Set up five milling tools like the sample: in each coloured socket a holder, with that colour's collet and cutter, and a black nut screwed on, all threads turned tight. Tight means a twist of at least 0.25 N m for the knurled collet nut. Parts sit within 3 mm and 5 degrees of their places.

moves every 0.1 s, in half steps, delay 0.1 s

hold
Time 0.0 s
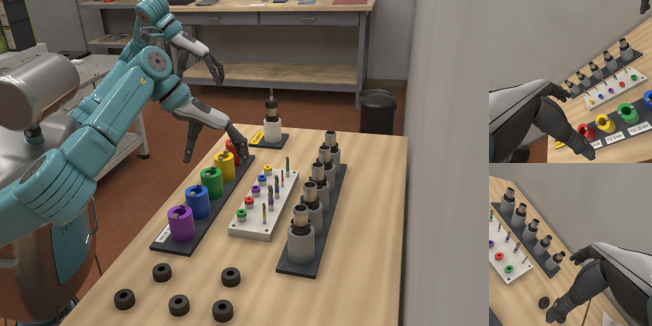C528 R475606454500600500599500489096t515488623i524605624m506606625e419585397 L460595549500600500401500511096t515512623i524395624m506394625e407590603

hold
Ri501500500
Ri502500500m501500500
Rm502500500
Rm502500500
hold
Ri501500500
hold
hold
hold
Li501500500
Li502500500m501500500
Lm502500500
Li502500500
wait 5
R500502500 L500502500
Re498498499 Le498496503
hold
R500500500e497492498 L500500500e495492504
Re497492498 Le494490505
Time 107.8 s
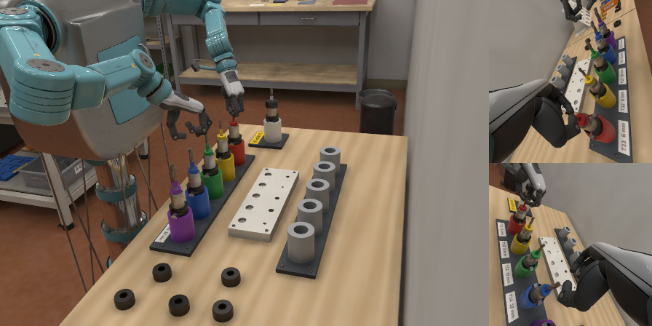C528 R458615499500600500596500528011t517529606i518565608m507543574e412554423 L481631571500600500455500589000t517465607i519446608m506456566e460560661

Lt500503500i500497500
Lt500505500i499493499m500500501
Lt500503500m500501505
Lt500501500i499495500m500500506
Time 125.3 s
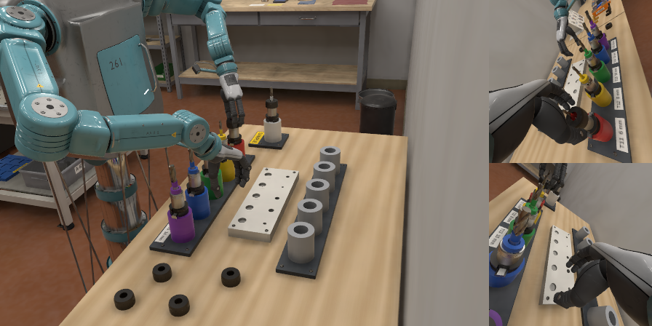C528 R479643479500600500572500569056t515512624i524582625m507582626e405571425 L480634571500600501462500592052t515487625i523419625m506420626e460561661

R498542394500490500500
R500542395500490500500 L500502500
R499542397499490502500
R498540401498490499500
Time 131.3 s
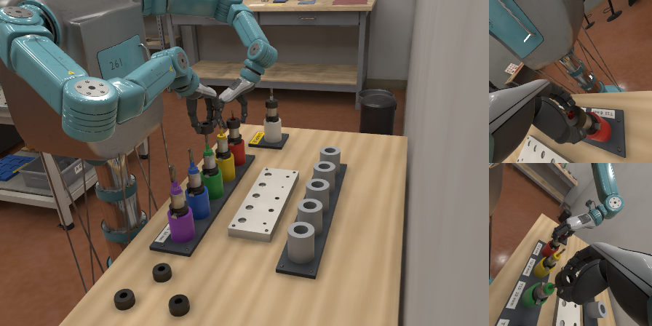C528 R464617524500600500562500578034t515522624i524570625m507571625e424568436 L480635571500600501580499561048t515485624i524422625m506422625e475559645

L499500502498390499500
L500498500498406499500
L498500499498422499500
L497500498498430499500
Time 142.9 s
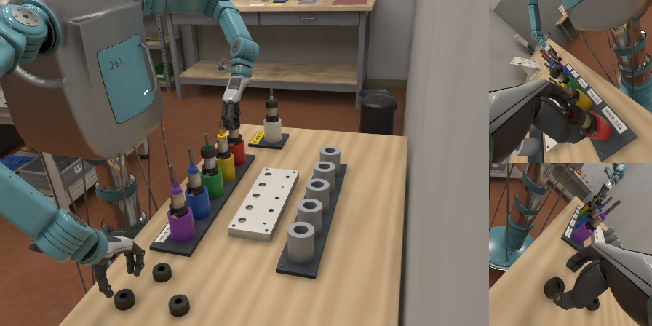C528 R423659425501600500548499588057t516511624i524583625m506583625e368560415 L480636572500600502517498598048t515485625i524422625m506422625e466557656

R499504497 L497498498497428501500e463522528
L498498499497428501500e460540523
L500500500498424499500e463548515
L503500499499414497500e471556504
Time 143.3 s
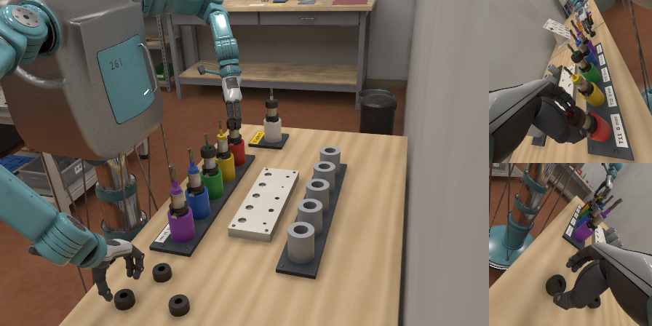C528 R423660425501600500548500588057t516511624i524583625m506583625e368560415 L480636571499600501459499591048t515485625i524422625m506422625e458564661

L503500499499404497500
L503498499498394499500
L504498498498390499500t500499500i500501500m500501500
L501498498501408498500t500493500i500506500m500506500
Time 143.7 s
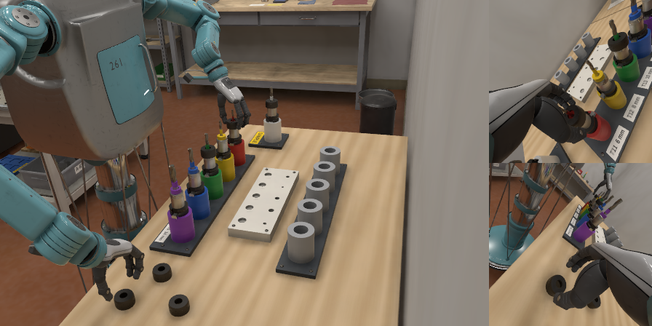C528 R423660425501600500548500588057t516511624i524583625m506583625e368561415 L480636571499600499408500539048t515485625i524422625m506422625e457579655

L498500499501436498500t500488500i500512500m500512500
L498500499503466499500t500488500i500511500m500511500
Lt500495499i500501500m500501500
L499502502t502483495i498505498m500505497
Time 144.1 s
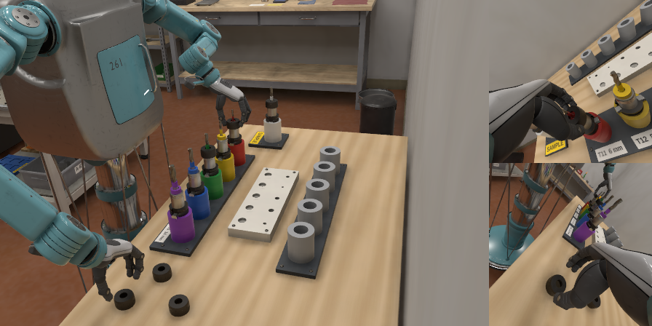C528 R423660424500600500548500588057t516511624i524583625m506583625e368561415 L480635571500600500400500510035t514480625i525429626m506429626e457588647

L499502502500500500500t504472491i498511497m499510495
Lt504471490i498514496m499513495
Lt503470490i498517496m499516495
hold
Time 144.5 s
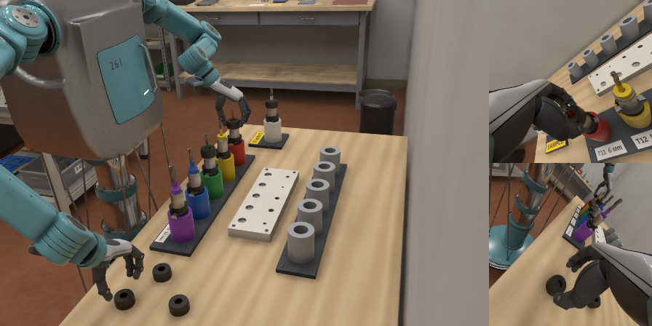C528 R423660424500600500548500588057t516511624i524583625m506583625e368561415 L480635571500600500400500510033t515476624i524428625m506428625e457588648

Lm500515495
R498510499 L500500500500522500500
R497526498 L500500500500554500500
R497536498 L500502500502582501500
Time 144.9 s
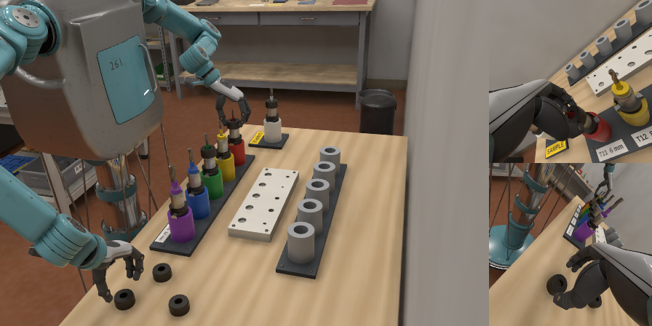C528 R423663424500600500548500588057t516511624i524583625m506583625e369562416 L480635571500600500404500527033t516477624i524429625m505429625e457583652

R499538497t500502500i500499500m500499500e524522504 L500502500502602501500
R501530498t500508500i500493500m500494500 L500502500501606503500
R503518499t500513500i500488500m500488500 L497502501499602502500e509430526
R499510502t500512500i500488500m500488500 L497502501499594502500e523440509
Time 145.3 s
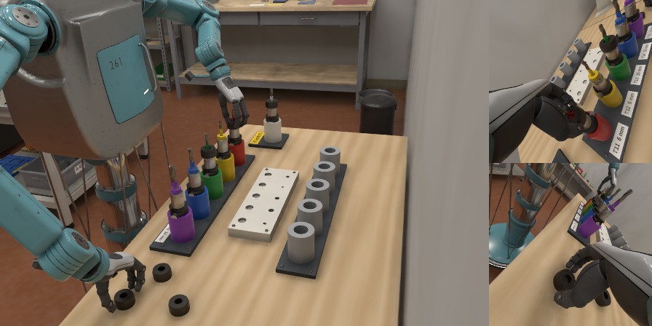C528 R423669424500600500548500588045t516517624i524576625m506577625e373566417 L480635571500600501447499585033t515477624i524429625m505429625e457567661

R500504500t500510500i500489500m500489500 L498502499499584502500e533452491
Rt500501500i500500499m500501500 L500502500499576502500
Rt501513498i499496499m500496498 L500502500500574500500
Rt502525493i498490497m500490496 L500502500500578500500
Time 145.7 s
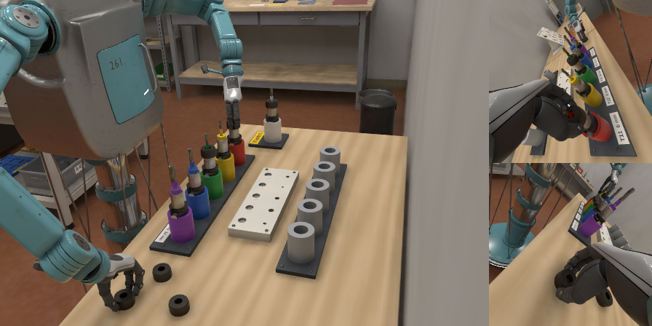C528 R423669424500600500548500588035t516522624i524572625m506573625e373566417 L480635571500600500509500600033t516477624i524429625m505429625e463560658

Rt502528491i498486497m500487495 L500502500502582501500e539502461
Rt503529490i498483496m500484495 L500502500502592501500
L500502500502604501500
R500490500500498500500 L498502499500612500500
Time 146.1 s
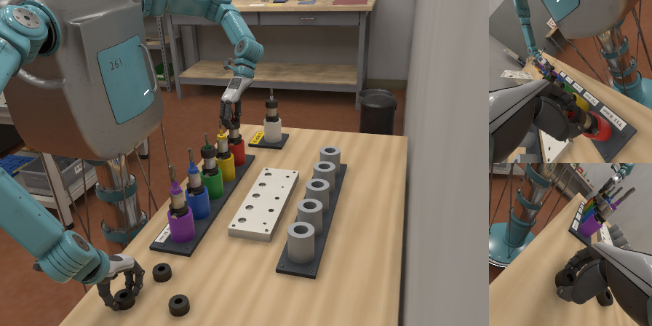C528 R423669424500600500548500588033t516523624i524571625m506572625e373566417 L480635571500600500571500571033t516477624i524429625m505429625e472562648

R502476501 L498502499500614500500e552514412
R506454512500484500500 L498502499502614501500
R512436528500462500500 L497502501503616499500
R521428544500440500500 L497502501503616499500e534498412
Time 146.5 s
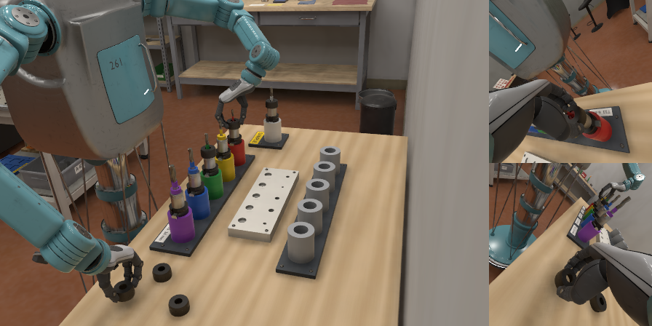C528 R425659428501600500531500595033t516523624i524571625m506572625e371562415 L480636571500600499600500496033t516477624i524429625m505429625e481564631

R527426553500426500500 L497502501503614499500e531486414
R529428559502418501500 L499502502501614498500
R529430559501416503500 L499502502501616498500e516488435
R530432562499416502500 L499502502503598499500t500484496i499508498m500507498
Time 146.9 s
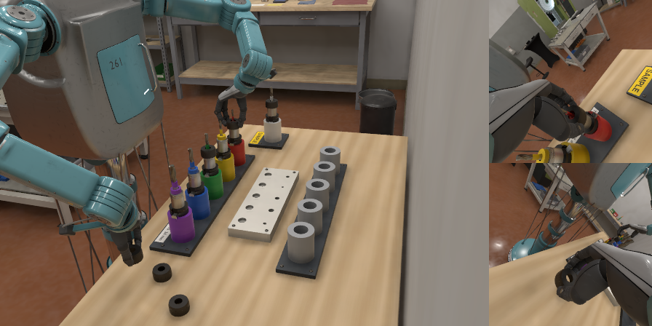C528 R430645439500600500480500598033t516523624i524571625m506572625e379559415 L480636571500600499572500430033t516477624i524429625m505430625e486562615

R530430562500416500500e571492506 L500502500503568499500t499500500i500501500m500501500
R530430562500416500500e576488509 L499500502501522498500t500501500i500499500m500499500
R530430562500416500500 L499500502499472497500t500501500i500498500m500498500
R531432561501416503500 L500502500500428500500t500501500i500498500m500498500
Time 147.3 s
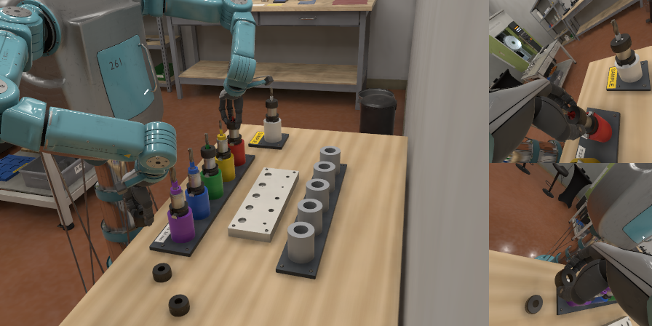C528 R437629453501600500422501562033t516523624i524571625m506572625e394557417 L480636571500600500563500422038t515481624i524427625m505428625e487561613

R531432561501416503500 L500502500500402500500t501501500i500497500m500497500e490508546
R530434562500416500500 L501502503500390500500t500506500i500494500m500494500
R528438561500416500500e589468540 L501500503498388499500t500505500i500496500m501495500
R527452560500420500500e590448546 L500500500500386500500t499503500
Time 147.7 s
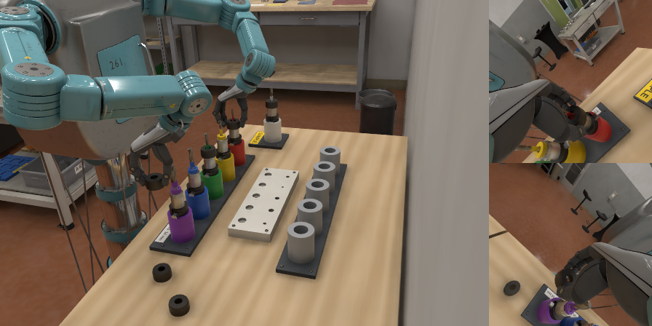C528 R443616466500600500400500505033t516523624i524571625m506572625e413553424 L480636571500600500600500490048t516485625i524422625m506422625e484563625

R528470558500424500500e586446555 L500500500500386500500e469494586
R525488549499434502500e573456556 L500500500498386499500
R518502537499450502500e553476547 L500498500498386499500
R510508524500466500500e529494528 L500500500498386499500
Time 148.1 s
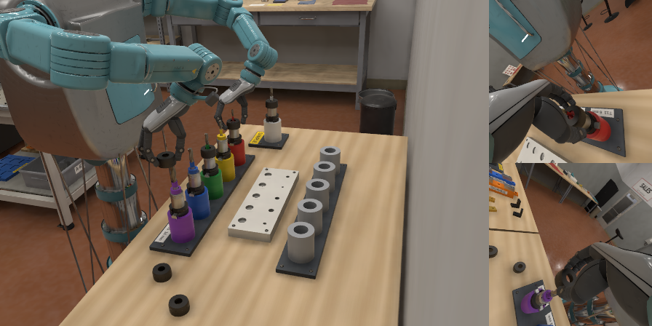C528 R447614475500600499407500462033t516523624i524571625m506572625e429544435 L480636571500600501574499567048t515485624i524422625m506422625e476562642

R505506513503480499500e516498516 L500500500498388499500
R504502505500490500500 L500500500498396499500
R502500501500496500500 L497498501497410501500
L496498499497420501500
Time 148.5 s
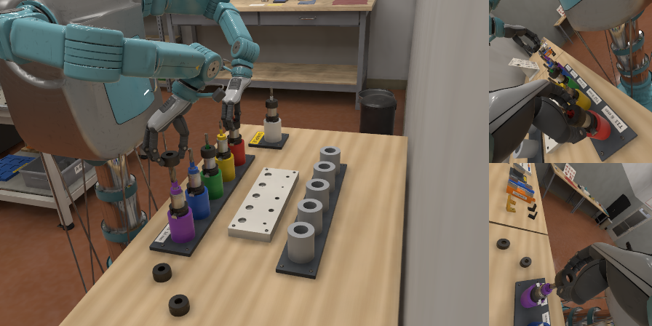C528 R448614476500600500411500455033t516523624i524571625m506572625e431544438 L480636572500600501518499598048t515485624i524422625m506422625e466559656

L497498498498424499500e462514530
L498498496498426499500e460532526
L500500500498424499500e459544520
L500502500500418500500e464554509
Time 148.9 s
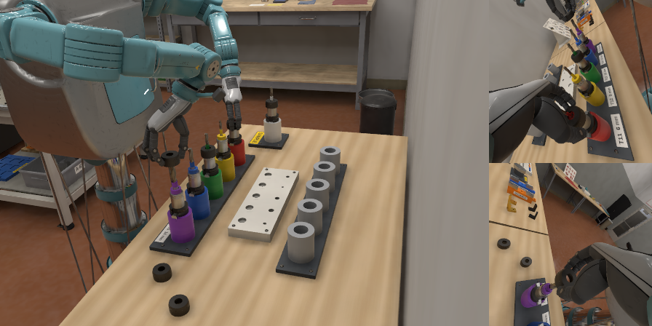C528 R448614476500600500410500455033t516523624i524571625m506572625e431544437 L480636571499600501458499591048t515485624i524422625m506422625e458564661

L502500501500406500500
L503498499499396497500
L504498498499390497500
L503498499499398497500t500494500i499505500m500504500
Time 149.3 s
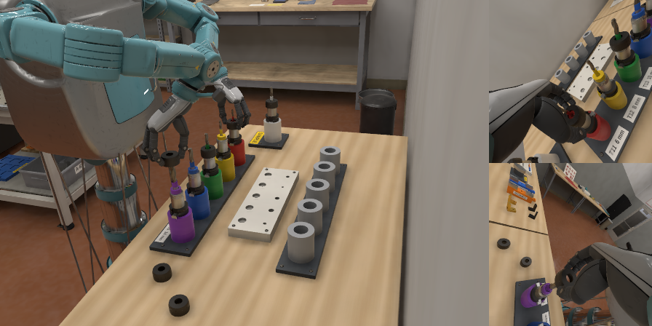C528 R448614476500600500410500456033t516523624i524571625m506572625e431544437 L480636571499600500407499538048t515485624i524422625m506422625e455579656

L500500500501426498500t500489500i499510500m500510500
L498500499501456498500t500488500i500512500m500512500
L500502500503480499500t500495499i500502499m500501499
L499502502t502485496i499505498m500503497
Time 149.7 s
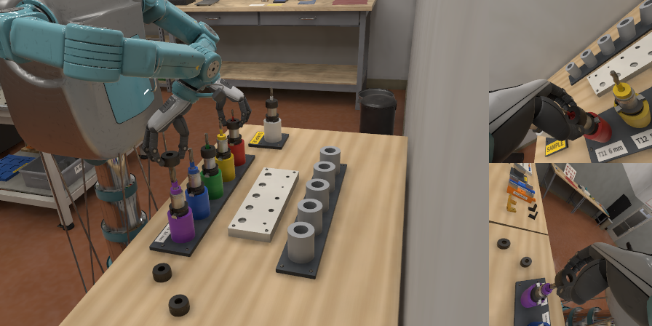C528 R448614476500600500410500455033t516523624i524571625m506572625e431544437 L480636571500600500400500510036t514480625i524429625m506428625e455589648

Lt504473492i498510497m499509496
L500500500500500500500t504470491i498513497m499512496
R500504500 L500500500500512500500t504470491i498516496m499515496
R502514501 L503500499500542500500i498517496
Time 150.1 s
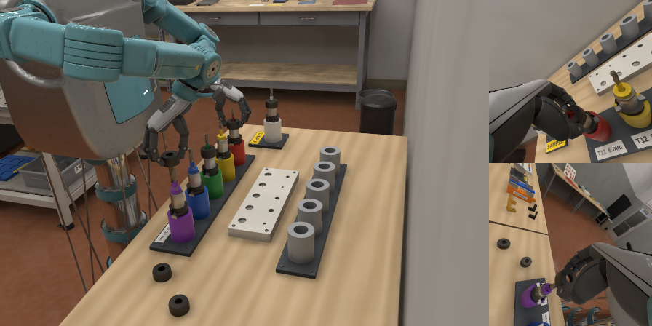C528 R448615476500600500410500456033t516523624i524571625m506572625e431544437 L480636571500600500401500517033t515477624i524429625m505428625e455589648

R502522501 L501500498500574500500t503470490
R502526501 L500502500500598500500i498516496
R502528501 L500502500501606503500
R500526500 L498502499501598503500
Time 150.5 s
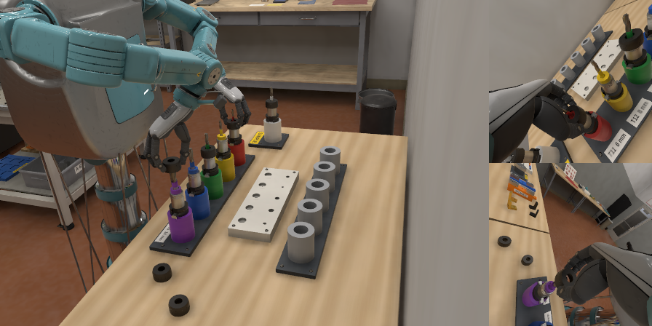C528 R448621477500600500410500456033t516523624i524571625m506572625e431547438 L480636571500600502435499576033t515477624i524429625m505429625e455573659

R501522498 L497502501499590502500e516446511
R500526500 L497502501499584502500
R500534500 L500502500499578502500
R500538500 L500502500499574502500
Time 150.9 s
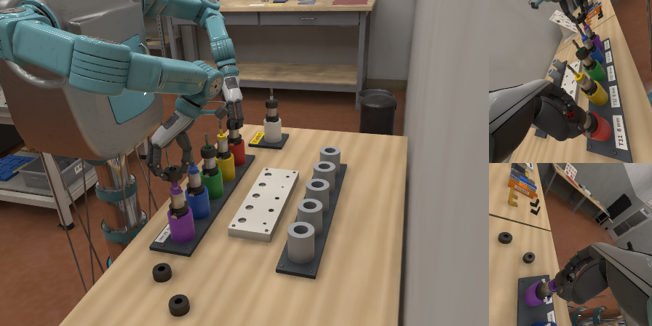C528 R448626477500600500410500455033t516523624i524571625m506572625e432551439 L480636571500600501482499598033t515477624i524429625m505429625e459565660

R498536499 L500502500500578500500
R500532500 L500502500500586500500
R500528500 L500502500500594500500
R500520500 L499502502502602501500
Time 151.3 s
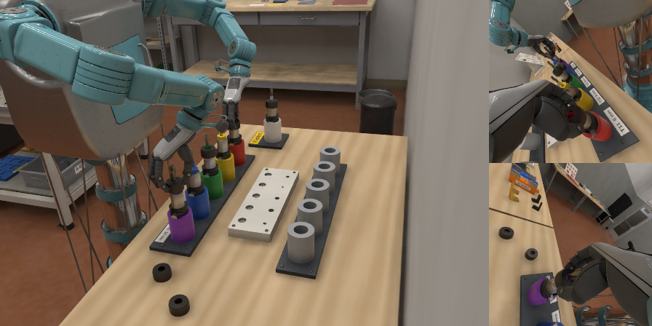C528 R448634476500600500410500456033t516523624i524571625m506572625e432555440 L480636571500600500549500587033t515477624i524429625m505429625e466566654

R500512500 L499502502502610501500
L497502501502614501500e555514414
R499502502 L497502501502614501500
L497502501501614498500
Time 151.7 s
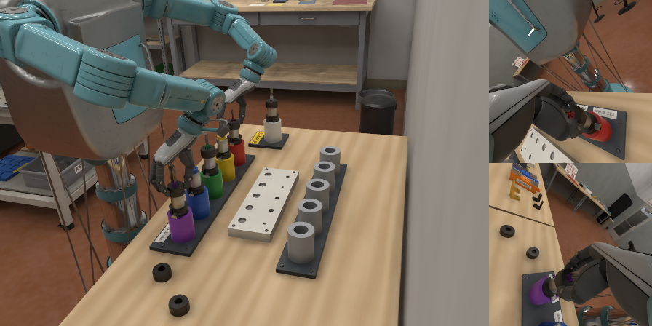C528 R448635476500600500410500455033t516523624i524571625m506572625e432556441 L480636571500600500594500533033t515477624i524429625m505429625e477569637

L499502502501614498500e541496414
L499502502503614499500
L499502502503612499500
L499502502501604498500e521482439
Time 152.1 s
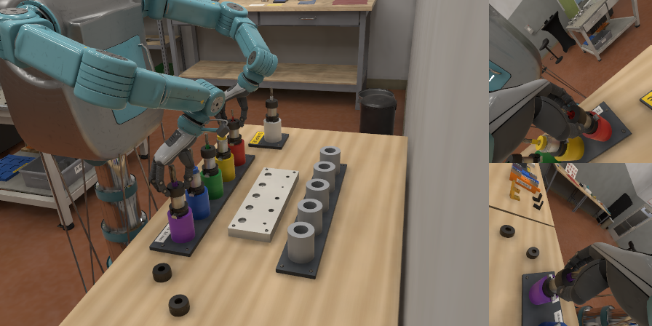C528 R448635476500600500410500455033t516523624i524571625m506571625e432556441 L480636571499600500588500453033t517477624i524429625m505429625e483569621

L499502502501592498500t500469490m501513496e521466449
L501500503501574498500e518460457
L502502504501556498500t494469489m501511496
L503502502500538500500
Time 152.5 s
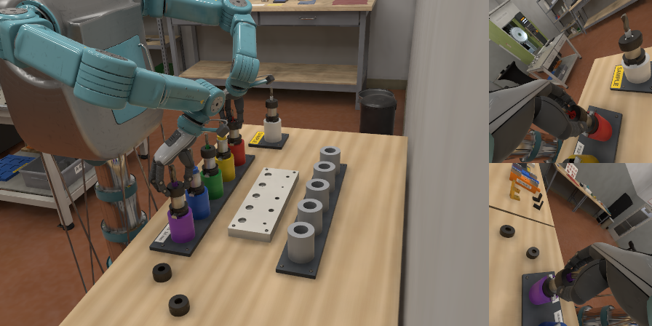C528 R448635476500600500410500455033t516523624i524571625m506571625e432556441 L480636571500600500548500412032t523478624i523429625m505431625e487562612

L502500501500524500500t491469489m501510496
hold
L502502501501506498500t489470489
hold
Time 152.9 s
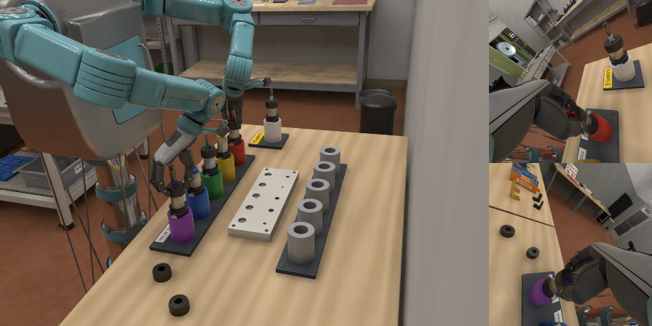C528 R448635476500600500411500455033t516523624i524571625m506571625e432556441 L480636571500600500542500409032t522477624i524429625m505430625e487562611

hold
L499502502500498500500t493479494i498511497m501508497
L499500502500488500500t498494499i500503499m500503499e501496503
L499500502500456500500t501500500i500499500m500499500
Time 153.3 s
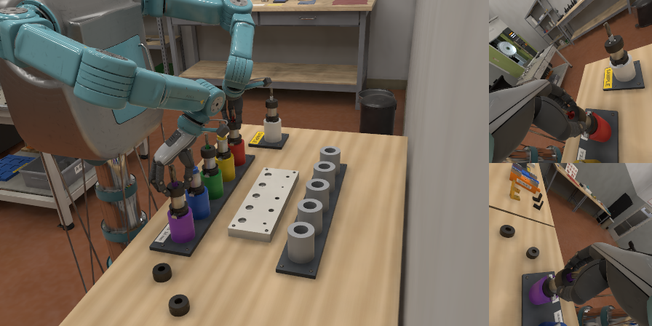C528 R448635476500600500411500455033t516523624i524571625m506571625e432556441 L480636571500600501546501411033t521478624i524429625m505430625e487562611

L500502500498424499500t494493499i500502500m501501500
L500502500498430499500t496480496i498508499m501507499
Rt501529490 L500500500500458500500t499470491i498514497m501513496
L498500499499482502500t504466489i498516496m500516494
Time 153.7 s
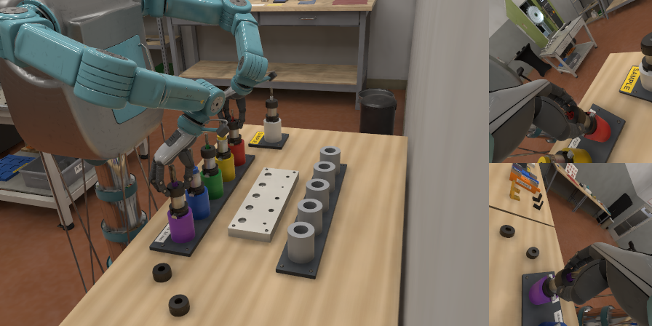C528 R448635476500600500411500455033t516523624i524571625m506571625e432556441 L480636571500600501580500441033t515477624i524430625m507428625e486563617

L498500499499498502500i498515496m499517494
L498500499500522500500t506467489
L497500498500544500500t506467488e507490476
L497500501500548500500t505468489
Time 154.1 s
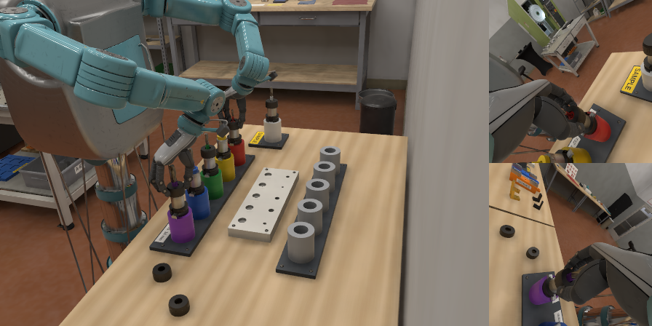C528 R448635476500600500410500455033t516523624i524571625m506571625e432556441 L480636571500600500571500430032t520477625i524430625m505429625e486563615

L500500500500540500500m500514495
L500500500500524500500
Lt499470490i498515496m500512495
hold
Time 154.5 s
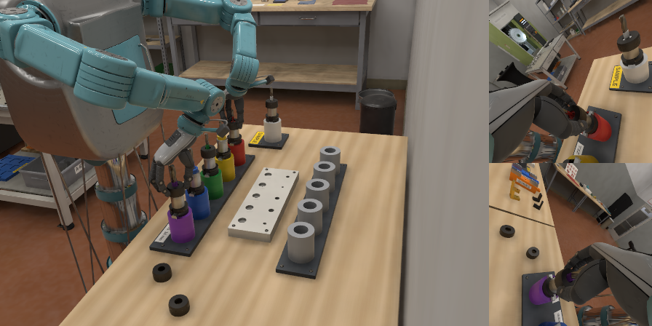C528 R448635476500600500410500455033t516523624i524571625m506571625e432556441 L480636571500600500557500418031t524476625i523429625m505431625e487562613

L502500501t497471490i499514496m501511496
L502500501500504500500t496471490
L502500501500518500500
L501500503500532500500i499515496
L502500501500534500500
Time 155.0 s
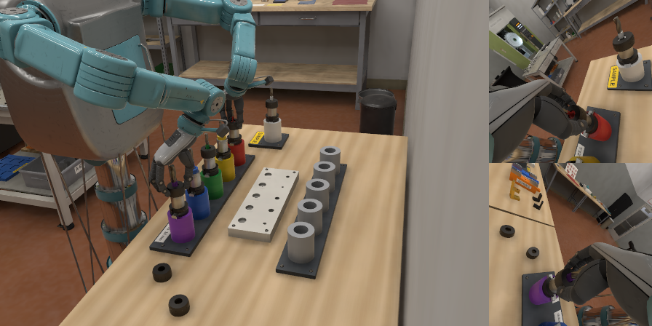C528 R448635476500600500410500455033t516523624i524571625m506571625e432556441 L480636571500600500545500410031t526476624i523428625m505431625e487562612

L503500502502530501500t493470490i499516496m500512496e505484486
L502500501
L500500500501508498500t491471490
hold
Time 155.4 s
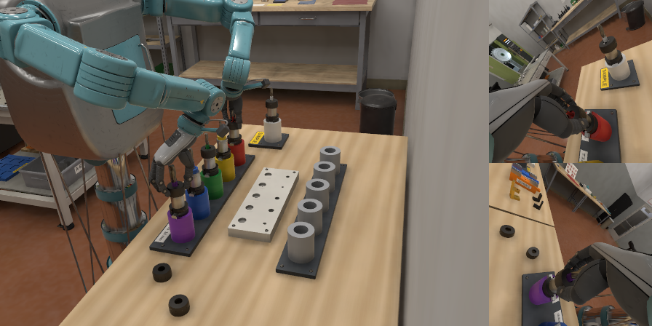C528 R448635476500600500410500455033t516523624i524571625m506571625e432556441 L480636571500600500536500407029t527475624i524429625m504431625e488560610

Lt489473491
L499500502500504500500
L499500502500512500500
L500500500500520500500
L500500500500522500500t487473491i499514497e503490492
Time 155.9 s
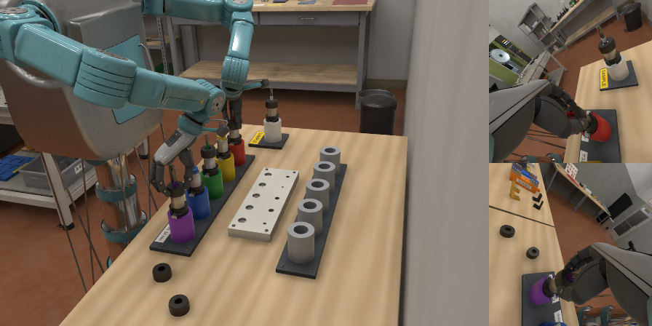C528 R448635476500600500410500455033t516523624i524571625m506571625e432556441 L480636571500600500530500405029t527475624i524430625m504431625e488560609

L500500500500518500500
L500500500500512500500t485474492i499513497e503488492
hold
Lt484475492i498512497m503511496
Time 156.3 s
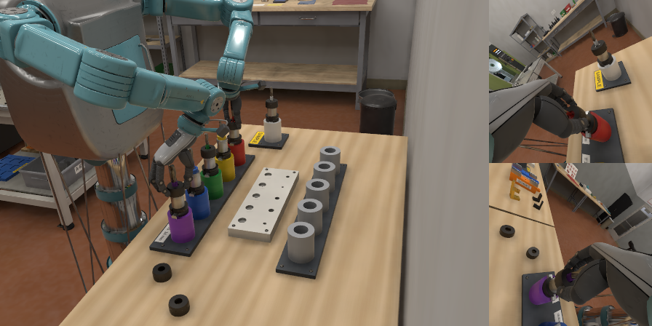C528 R448635476500600500410500455033t516523624i524571625m506571625e432556441 L480636571500600500523500403029t527474624i525430625m503431625e488558608

Lt483476492
Lt492482495i499509498m501508497
Lt496494499i500502500m500504499
Lt503501500i501498500m498501500
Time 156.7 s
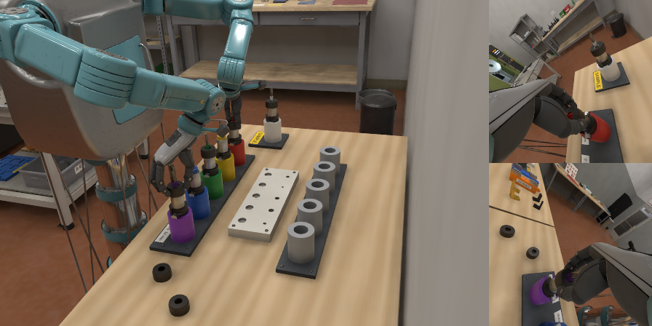C528 R448635476500600500410500455033t516523624i524571625m506571625e432556441 L481636571500600500523500403029t525474624i524431625m505429625e488557608

Lt502501500i500497500m499500500
Lt501502500i500497500m499499500
Lt500502500i500497500m499498500
Lt497507500i500495500m500495500
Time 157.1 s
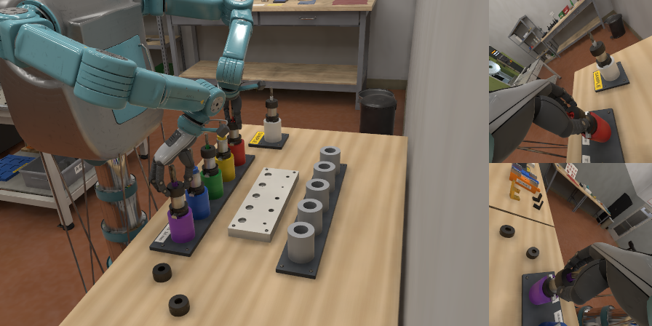C528 R448635476500600500410500456033t516523624i524571625m506571625e432556441 L480636571500600500522500402034t528477624i525427625m503427625e488558608

Lt492511500i500493500m502492500
Lt489509500i499495500m503494500
Lt491504500m502497500
Lm501500500
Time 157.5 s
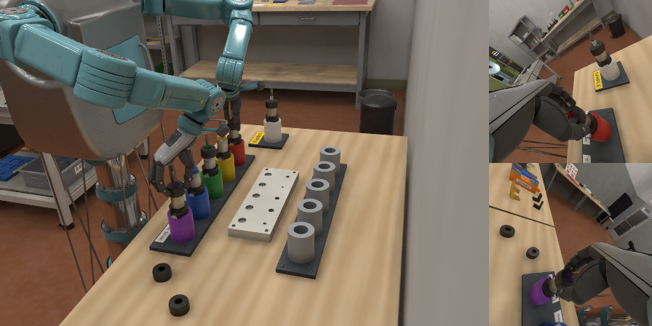C528 R448635476500600500410500455033t516523624i524571625m506571625e432556441 L480636571500600500522500402050t518486624i524421625m505420625e488558608

Lt497499500m501500500
hold
L500498500
L500494500t499501500i500499500m500499500
L500480500
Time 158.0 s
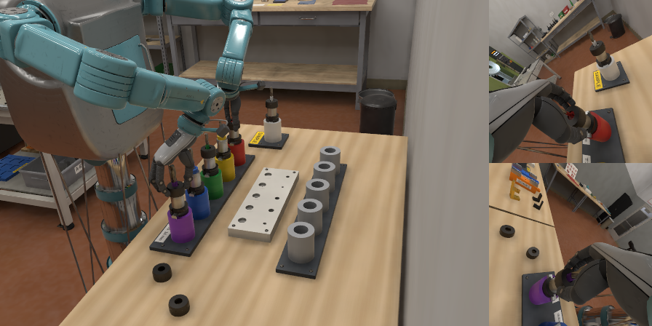C528 R448635476500600500410500455033t516523624i524571625m506571625e432556441 L480636571500600500522500402050t515486624i524421625m506420625e488557608

L498466499500496500500i500499500
L497458491500472500500
L494458481500446500500
L492468473500428500500
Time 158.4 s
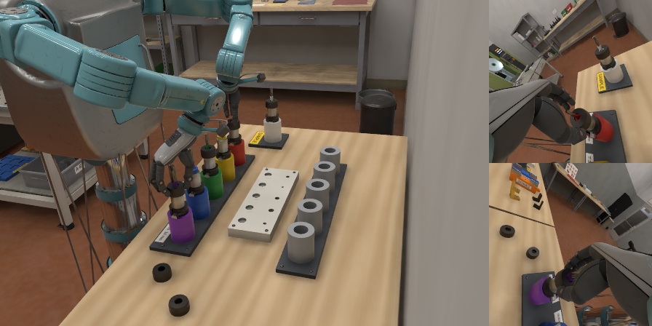C528 R448635476500600500410500455033t516523624i524571625m506571625e432556441 L479627569500600500540500408051t515486624i524420625m506420625e489555609

L490478469500418500500e499502509
L488484468499414502500e499498512
L488486468499414502500
L489488470500414500500
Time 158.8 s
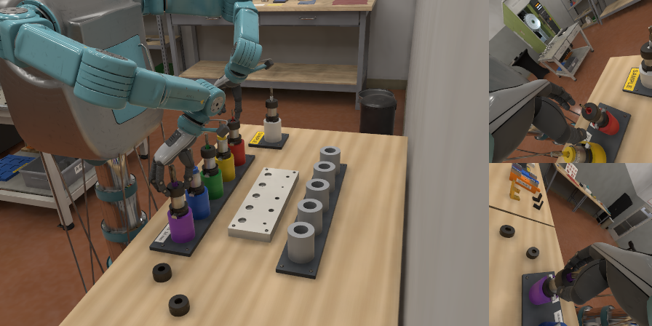C528 R448635476500600500410500455033t516523624i524571625m506571625e432556441 L477623562500600500586500449051t515486624i524420625m506420625e488555612

L489490470500416500500
L490490469498416499500e493500541
L488490468498414499500e491498545
L488488468500414500500e488498552
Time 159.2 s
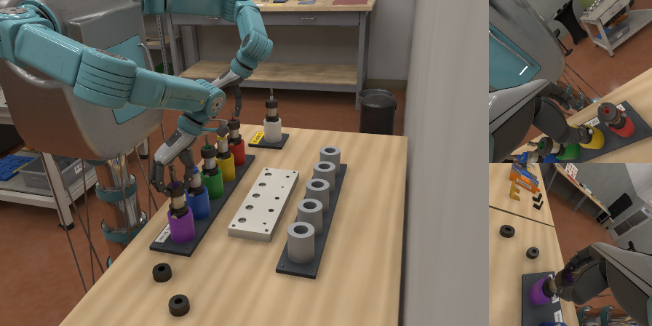C528 R448635476500600500410500455033t516523624i524571625m506571625e432556441 L475621556501600501600499501051t515486624i524420625m506420625e487555620

L487490469499414502500e486496551
L489490470497414501500e485490553
L490490469498414499500
L487492469498414499500
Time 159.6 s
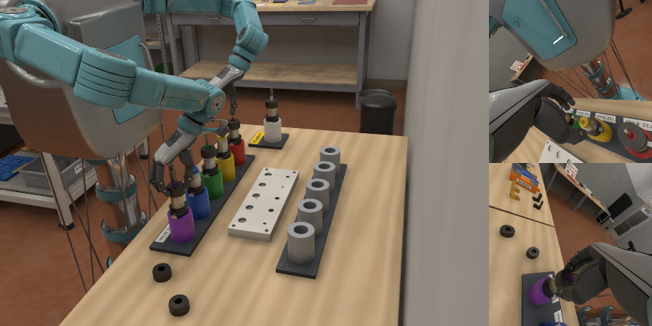C528 R448635476500600500410500455033t516523624i524571625m506571625e432556441 L473619550500600501580499560051t515486624i524420625m506420625e484554630

L487492469498416499500
L489494470498420499500
L489498473498426499500
L489500473497428501500
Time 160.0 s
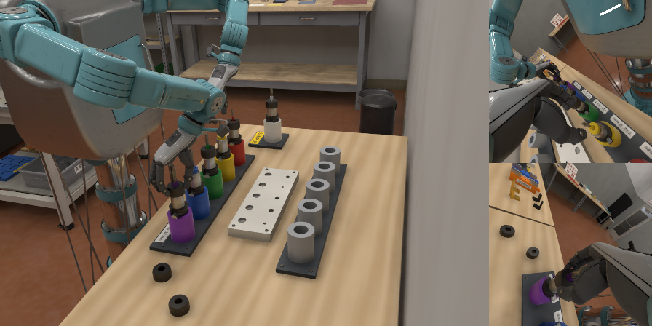C528 R448635476500600500410500455033t516523624i524571625m506571625e432556441 L471618543501600501525499597051t515486624i524420625m506420625e483551634

L488502472499426502500
L489504470500424500500
L490506469498418499500
L490510469498414499500
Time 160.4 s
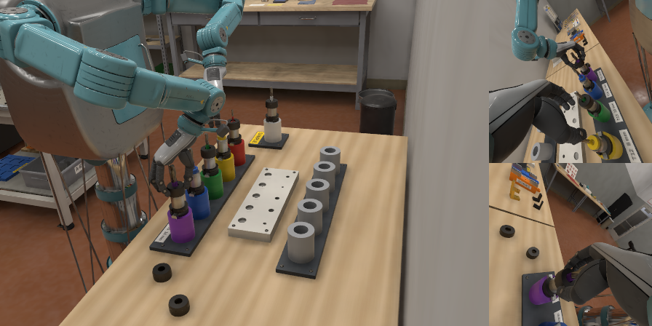C528 R448635476500600500410500455033t516523624i524571625m506571625e432556441 L468619537500600502478498598051t515486624i524420625m506420625e483560629

L490514466498412499500
L490520466498412499500
L488524468499412497500
L489530470501414498500e475568385
